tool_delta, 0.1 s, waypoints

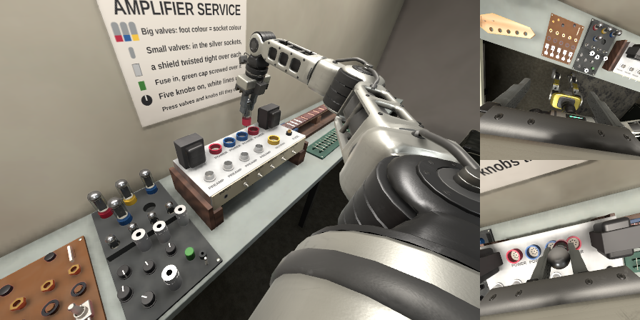R 25 263 647, -18 96 19, 74 0 67, 32. L -351 -80 22, 0 100 0, 67 0 74, 110. Base. Head -48 38. Camera 498, 0 61 79, 100 0 0

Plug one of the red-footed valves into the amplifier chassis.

R490526503500500500468 L500500500 B500500500 E503499
